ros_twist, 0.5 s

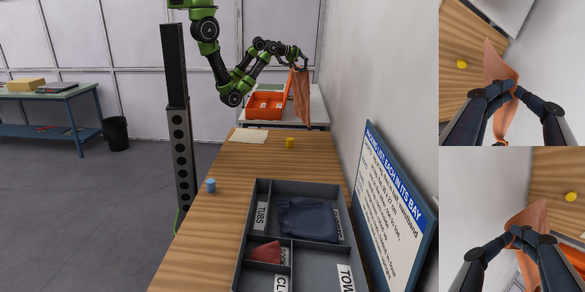R 640 -34 537, 65 19 -74, -76 9 -64, 0, tips 0 -6 146, 12 5 147, -12 6 146. L 597 176 537, 64 -4 -77, 76 22 62, 0, tips 0 11 145, 12 -4 147, -12 -4 146. Base. Camera 172 -1713 849, -2 91 -42, 100 0 -5

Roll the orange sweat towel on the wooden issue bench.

right_twist: {linear: {x: 0.000, y: -0.004, z: 0.000}, angular: {x: 0.00, y: 0.00, z: 0.00}}
right_gripper: {position: 0.000}
right_thumb: {thumb_x: 0.000, thumb_y: 0.000, thumb_z: 0.000}
right_index: {index_x: 0.000, index_y: 0.000, index_z: 0.000}
right_middle: {middle_x: 0.000, middle_y: 0.000, middle_z: 0.000}
left_twist: {linear: {x: -0.001, y: -0.004, z: 0.000}, angular: {x: 0.02, y: 0.00, z: 0.00}}
left_gripper: {position: 0.000}
left_thumb: {thumb_x: 0.000, thumb_y: 0.000, thumb_z: 0.000}
left_index: {index_x: 0.000, index_y: 0.000, index_z: 0.000}
left_middle: {middle_x: 0.000, middle_y: 0.000, middle_z: 0.000}
cmd_vel: {linear: {x: -0.237, y: -0.117}, angular: {z: -0.320}}
